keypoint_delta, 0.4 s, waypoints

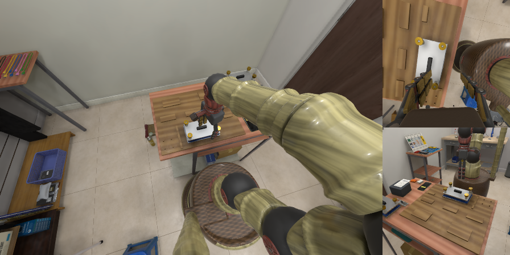R 82 588 307, 0 100 0, 49 0 -87, 80. Camera 760, 0 88 47, 100 0 0

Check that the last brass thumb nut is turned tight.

done
